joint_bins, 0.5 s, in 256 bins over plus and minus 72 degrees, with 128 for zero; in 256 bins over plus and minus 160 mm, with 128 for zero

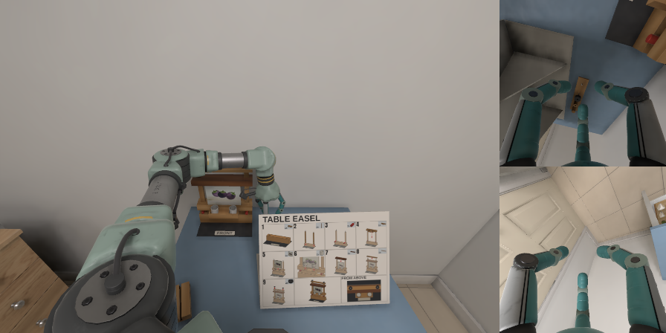R joints 123 69 -102 119 120 -116 12, 475 -408 397, 43 -23 -87, 31 95 -10, 51, tips 0 -33 146, 29 16 147, -29 17 146. L joints 80 66 -87 92 120 -93 -35, 492 401 166, 5 -16 -99, -3 99 -16, 42, tips 0 29 146, 25 -15 147, -25 -14 146. Torso joints 376. Base. Head 48 31. Camera 85 67 694, 57 64 -51, 74 -67 0

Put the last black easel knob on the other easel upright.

128 128 128 128 128 128 128 90 128 128 128 128 128 128 128 128 128 124 88 123 76 131 122 134 75 128 128 128 128 128 128 128 128 128 128 128 128 128 128 128
